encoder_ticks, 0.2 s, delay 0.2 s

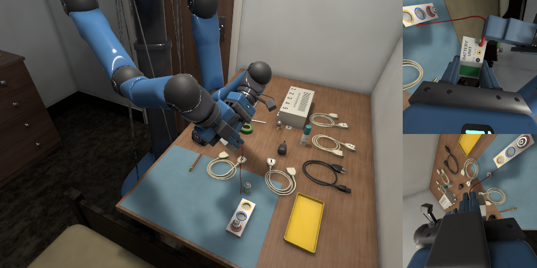R joints -30 58 57 38 -99 21, 593 240 268, -14 62 -77, 31 -71 -63, 4. L joints 23 10 128 51 -101 -149, 529 221 236, 60 -57 -56, 14 -61 78, 44. Torso joints 616. Base. Camera 1064 88 692, -77 9 -64, 12 99 0
1703,2708,2702,2478,921,2284,4,2308,2165,3502,2628,899,352,44,616,0,0,2048

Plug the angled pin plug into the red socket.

1701,2711,2698,2472,919,2282,0,2313,2161,3509,2627,906,353,34,616,0,0,2048
